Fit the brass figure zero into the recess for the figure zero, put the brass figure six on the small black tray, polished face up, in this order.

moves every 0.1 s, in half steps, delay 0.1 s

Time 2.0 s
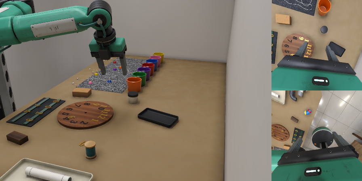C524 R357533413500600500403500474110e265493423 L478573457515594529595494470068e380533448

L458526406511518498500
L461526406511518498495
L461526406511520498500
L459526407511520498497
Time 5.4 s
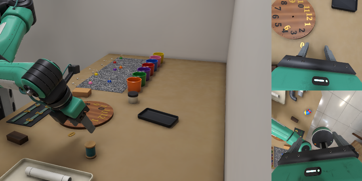C524 R357533413500600500403500474110e265493423 L459596410531586540579500439056e378563455

L466504529500502500500
L461506532
L462506534e459528514
L467506531e473532517
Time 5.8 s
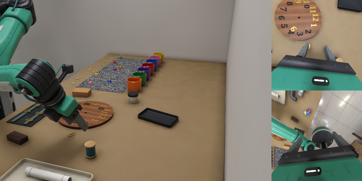C524 R357533413500600500403500474110e265493423 L452597416531587539579500438056e369569457

L476506525500500500500e485530517
L484502515e495520510
hold
hold
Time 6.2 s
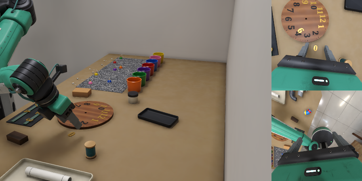C524 R357533413500600500403500474110e265493423 L447599421531587539579499438056e364575461

hold
L499498503
hold
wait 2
L501512502500500500470
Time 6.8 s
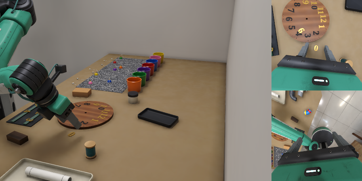C524 R357533413500600500403500474110e265493423 L447599421531586539579500438056e364575461

L502524503500500500467
L502528503
L501524502
L499522503
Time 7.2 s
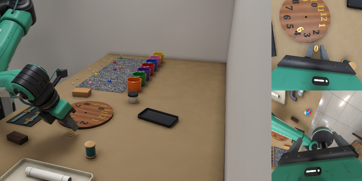C524 R357533413500600500403500474110e265493423 L447603421531586540579500438023e364576462

L499518503
hold
hold
L498500501500500500489
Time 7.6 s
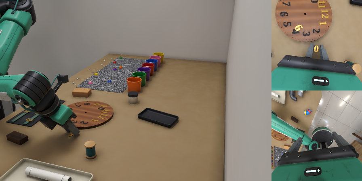C524 R357533413500600500403500474110e265493423 L448606421531586540579500439023e364578462

hold
hold
hold
L499500503498500501496
hold
